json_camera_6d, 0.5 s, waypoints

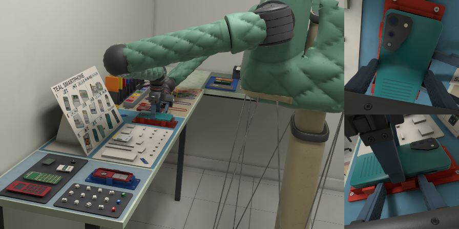R -71 -5 2090, -22 74 -63, -97 -13 19, 54. L -81 -4 2034, -5 93 36, 23 -33 91, 77. Base. Camera 723, 7 -94 -33
{"right": {"position": [-0.071, -0.005, 2.090], "rotation": [-0.060, -0.657, -0.751, -0.973, -0.130, 0.192], "gripper": 0.054}, "left": {"position": [-0.081, -0.004, 2.034], "rotation": [-0.971, -0.131, 0.198, 0.231, -0.335, 0.914], "gripper": 0.077}, "base": [0.000, 0.000, 0.000]}

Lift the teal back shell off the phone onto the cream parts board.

{"right": {"position": [-0.073, 0.003, 2.075], "rotation": [-0.061, -0.663, -0.746, -0.973, -0.126, 0.192], "gripper": 0.054}, "left": {"position": [-0.079, -0.024, 2.028], "rotation": [-0.972, -0.129, 0.198, 0.232, -0.350, 0.908], "gripper": 0.067}, "base": [0.000, 0.000, 0.000]}
